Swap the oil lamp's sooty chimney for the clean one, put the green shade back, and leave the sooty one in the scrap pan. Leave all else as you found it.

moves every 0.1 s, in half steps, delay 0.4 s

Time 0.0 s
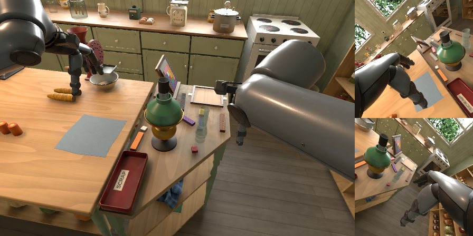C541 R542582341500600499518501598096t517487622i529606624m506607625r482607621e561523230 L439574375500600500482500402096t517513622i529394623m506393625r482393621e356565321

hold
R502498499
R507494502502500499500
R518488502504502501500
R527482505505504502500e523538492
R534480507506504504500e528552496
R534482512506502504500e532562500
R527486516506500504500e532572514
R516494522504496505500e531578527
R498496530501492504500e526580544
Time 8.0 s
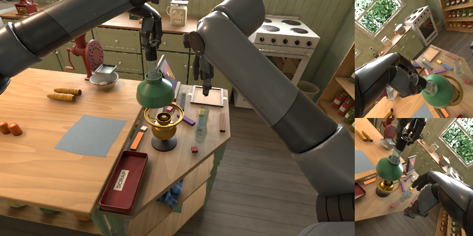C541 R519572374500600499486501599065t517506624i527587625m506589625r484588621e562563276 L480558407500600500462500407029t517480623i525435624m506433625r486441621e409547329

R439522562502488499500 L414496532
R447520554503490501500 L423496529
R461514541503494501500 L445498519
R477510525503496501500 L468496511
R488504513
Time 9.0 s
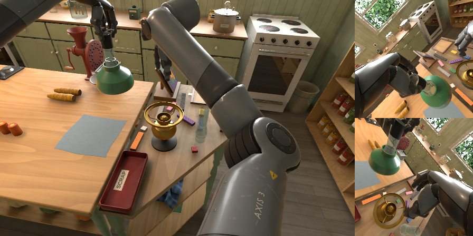C541 R492579401500600500469500595066t517505624i527588625m506588625r484588621e536562302 L444557422500600500463500407029t517480623i525435624m506433625r486441621e390547331

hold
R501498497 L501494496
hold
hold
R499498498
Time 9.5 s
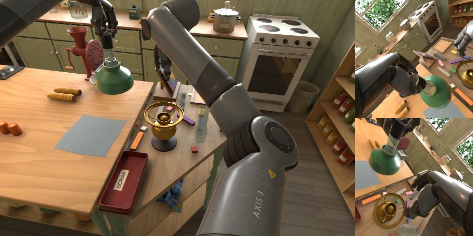C541 R492579402500600499469501595066t517505624i527588625m506588625r484588621e535562302 L444557422500600500463500407029t517480623i525435624m506433625r486441621e390547331

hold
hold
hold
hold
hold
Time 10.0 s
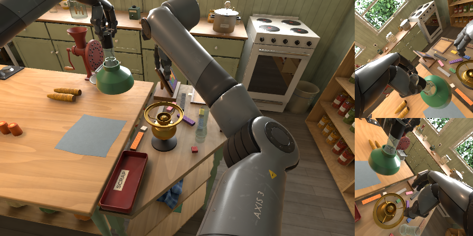C541 R492579401500600499469501595066t517505624i527588625m506588625r484588621e535562302 L444557421500600500463500407029t517480623i525435624m506433625r486441621e390547331

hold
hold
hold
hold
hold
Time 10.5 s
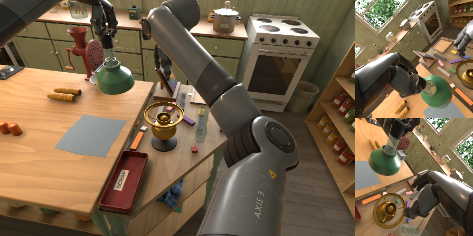C541 R492579401500600499469501595066t517505624i527588625m506588625r484588621e535562302 L444557421500600500463500407029t517480623i525435624m506433625r486441621e390547331

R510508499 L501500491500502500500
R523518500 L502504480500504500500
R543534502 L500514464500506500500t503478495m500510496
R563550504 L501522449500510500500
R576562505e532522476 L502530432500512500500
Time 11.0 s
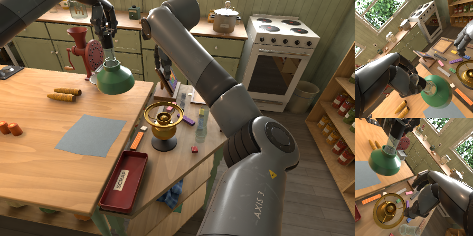C541 R492579401500600499469501595066t517505624i527588625m506588625r484588621e535562302 L444557421500600500462500407029t517480623i525435624m506433625r486441621e390547331

R582566505503500501500 L504536420500514500500e430538486
R586568504 L506540415500516500500e433536483
R584568505 L510542414500518500500
R580566506500502500500 L513546417497518499500
R574560506 L514548419497516499500
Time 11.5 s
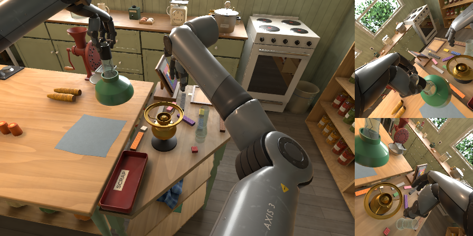C541 R507591403500600500469501595066t517505624i527588625m506588625r484588621e541566299 L445563408500600500455500411029t517480624i525435624m506434625r486441621e378555330

R557546506 L517550420498516501500
R539530501 L519552421500518500500
R522514501 L522552424500518500500
R510508499 L523554426498516501500
L526554428498516501500
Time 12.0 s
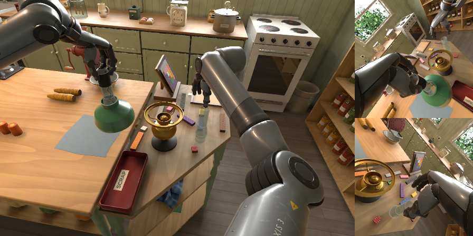C541 R528609404500600500469500595066t517505624i527588625m506588625r484588621e546573294 L448576386500600500442500419029t517480624i525435624m506434625r486441621e362565325

L527556431500516500500e485522486
L526552436499516498500e492524488
L522544442497514499500e497526491
L518534455498510501500e501518496
L513524470500506500500
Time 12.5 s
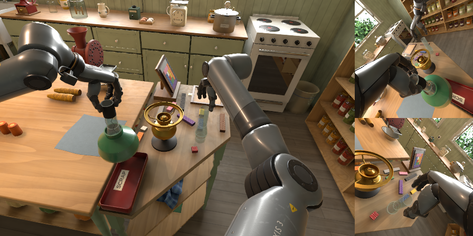C541 R532612405500600500469500595066t517505624i527588625m506588625r484588621e546574293 L454592366500600501429500429029t517480624i525435624m506434625r486441621e356574320

L508514480500504500500
R500498500 L504506488
R500498500
hold
hold
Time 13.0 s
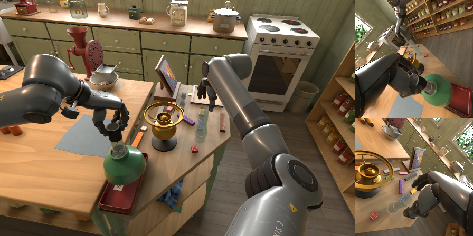C541 R532612405500600500469500595066t517505624i527588625m506588625r484588621e546574293 L459602354500600500423500436029t517480624i525435624m506434625r486441621e355579318

hold
hold
L500498500
hold
L500498500
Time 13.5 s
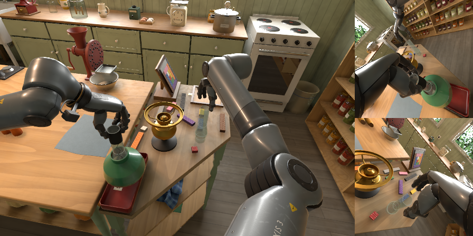C541 R533612405500600500469500595066t517505624i527588625m506588625r484588621e546574294 L459603353500600500423500437029t517480624i525435624m506434625r486441621e355580318

hold
hold
L500506500
L500516500
L500524500
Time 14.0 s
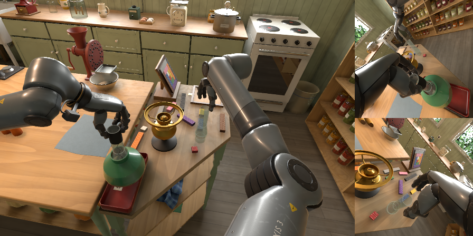C541 R533612405500600500469500595066t517505624i527588625m506588625r484588621e546574294 L459603353500600500423500437029t517480624i525435624m506434625r486441621e355580318

L501526497
L501528497
L502530499
L500534500
L499538498
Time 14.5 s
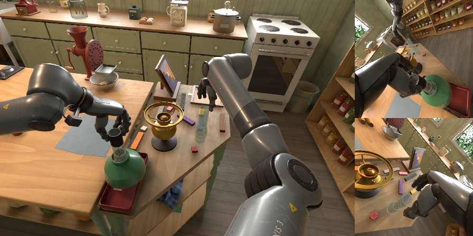C541 R533612405500600500469500595066t517505624i527588625m506588625r484588621e546574294 L459607353500600500423500437029t517480624i525435624m506434625r486441621e354582317

L499536498
L499530498
L500518500
L500510500
hold
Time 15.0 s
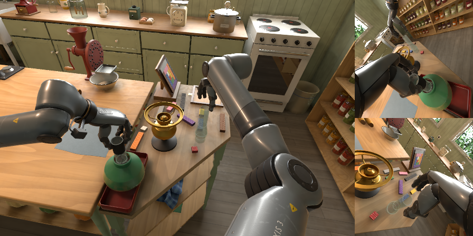C541 R533612405500600500469500595066t517505624i527588625m506588625r484588621e546574294 L460616353500600500423500437029t517480624i525435624m506434625r486441621e354586315

hold
hold
L500502500
L500506500
L500510500
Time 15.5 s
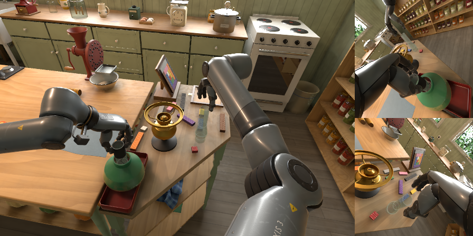C541 R533612405500600500469500595066t517505624i527588625m506588625r484588621e546574294 L460620353500600500423500437029t517480624i525435624m506434625r486441621e354588314

L500498500
L498498501
hold
hold
hold
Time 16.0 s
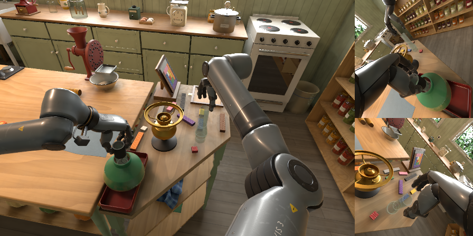C541 R533612405500600500469500595066t517505624i527588625m506588625r484588621e546574294 L460620353501600500423500437029t517480624i525435624m506434625r486441621e354588314

hold
R500508500t500504500i500497500m500496500r500496500 Lt501487498i499508498m500506498
R500520500m500495500r500495500 Lt500498500i500501500m500501500
R498534501t500504500i500496500m500495500r500495500 Lt500501500i500499500m500499500r500499500
R498542501t500504500i500496500m500495500r500495500 L500502500t500501500i500499500m500498500r500498500
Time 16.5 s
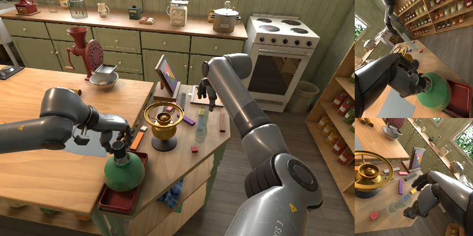C541 R533612405500600500469500595066t517505624i527588625m506588625r484588621e546574294 L460620353500600500423500437029t517480624i525435624m506434625r486441621e354588314

R497538499t500504500i500496500m500495500r500495500 L499506498t500501500i500498500m500498500r500497500
R497528499t500504500i500496500m500495500r500495500 L499508498t500502500i500497500m500498500r500497500
R498516501t500504500i500495500m500495500r500495500 L499510498t500506500i501490500m500491500r499491500
R500508500t500504500i500495500m500495500r500495500 L500512500t500510500i501485500m500487500r498480500
Rt500504500i500495500m500495500r500495500 L500514500t500513500i502483500m500483500r498481501
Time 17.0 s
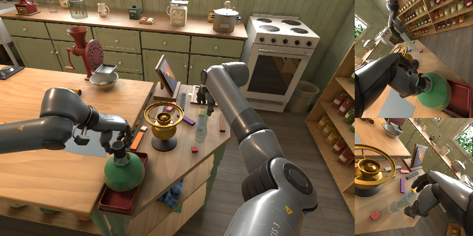C541 R532620405500600500469500595055t517510624i527583625m506581625r484582621e545577293 L460620353500600500423500437034t517483624i525433625m506432625r486440621e354588314

Rt500504500i499494500m500495500r500495500 L499514498t500515500i502483500m500484500r498480500
Rt500504500i499494500m500495500r500495500 L499516498t500509500m500488500r499486500
Rt500504500i499494500m500495500r500495500 L499516498t500503500r499490499
Rt500505500i499494500m500495500r500495500 L500516500
Rt500501500i499493500m500498500r500495500 L500518500
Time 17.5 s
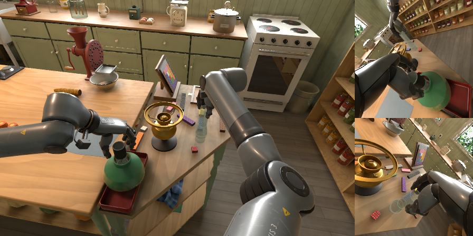C541 R532623405500600500469500595041t517516624i526575625m506573625r485574621e545579293 L460624353500600500423500437063t517495624i527415625m506415625r484419622e354589313

R500500500t500504499i500497499r501494500 L499520498
Rt500511498i500495498m500497499 L499520498
Rt501519496i499492497m500496498 L500520500
Rt502517497 L500522500
Rt502517497i499490498m500494498r500499500 L500520500
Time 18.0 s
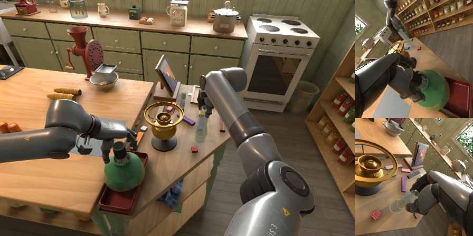C541 R532623405500600500469500595033t517519624i525567626m506568625r486566621e545579293 L459628353500600500423500437078t517501624i528407625m506406625r483406621e354591312

Rm500493498 L500516500
Ri499489497 L500510500
Rt502517496 L500506500
hold
Rt503518496i499489497
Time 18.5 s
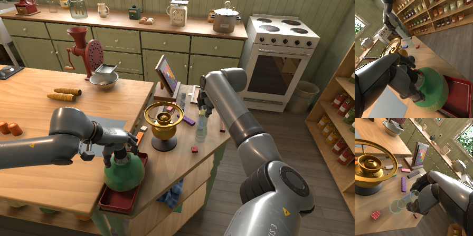C541 R532623405500600500469500595030t516522624i525568625m506569625r486562621e545579293 L459634353500600500422500437078t517501624i528407625m506406625r483406621e354594311

hold
Rt503519496m500493498
Li500502500m500502500r500503500
Lt500497500i500504500m500504500r500505500
Li500504500r500505500
